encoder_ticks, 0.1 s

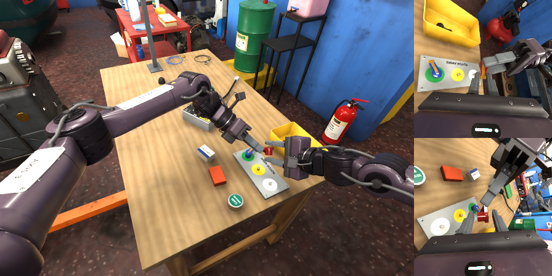R joints 75 60 -94 108 -17 -6 -170, 582 -90 136, 56 63 -53, 60 13 79, 42. L joints 76 19 -79 58 -62 34 -98, 583 -52 143, -15 -81 -57, -71 -32 63, 14. Torso joints 686. Camera 136 15 619, 69 14 -71, 20 -98 0
2898,2726,978,3281,1850,1977,111,42,2918,2268,1151,2703,1342,2441,931,14,686

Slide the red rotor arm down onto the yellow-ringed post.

2898,2729,978,3283,1850,1977,111,42,2918,2268,1151,2703,1342,2440,931,0,686
